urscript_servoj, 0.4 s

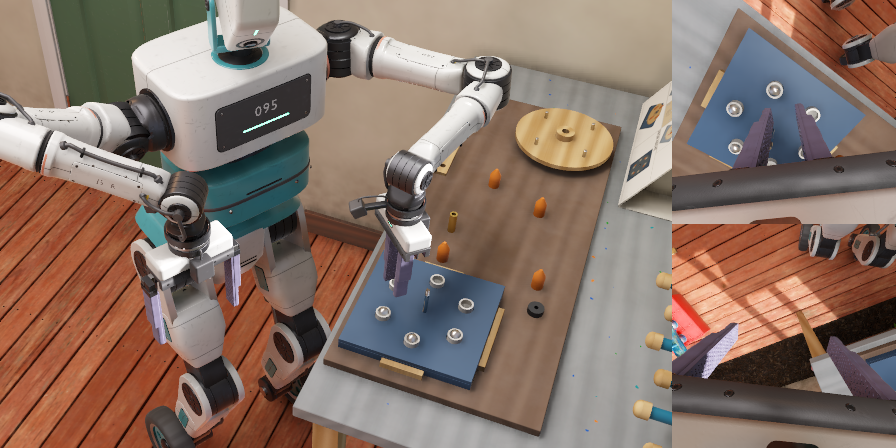R joints -22 128 28 125 120 -71 47, 350 -280 180, 0 0 -100, 0 100 0, 128. L joints 96 27 -93 101 -85 88 -33, 438 82 112, 0 -1 -100, -96 27 0, 32. Torso joints 363. Base. Camera 1240 -733 1312, -56 47 -68, 61 79 4
servoj([-0.3867, 2.2365, 0.4956, 2.1869, 2.0969, -1.2460, 0.8208]) # right
rq_move(0) # right
servoj([1.6742, 0.4772, -1.6233, 1.7611, -1.4800, 1.5402, -0.5682]) # left
rq_move(191) # left
set_torso([0.363])
set_base([0.000, 0.000, 0.0000])

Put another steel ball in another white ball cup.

servoj([-0.3819, 2.2364, 0.4978, 2.1851, 2.1015, -1.2519, 0.8190]) # right
servoj([1.7410, 0.7810, -1.6189, 1.9601, -1.4270, 1.5868, -0.6704]) # left
set_torso([0.361])
set_base([0.000, 0.000, -0.0001])
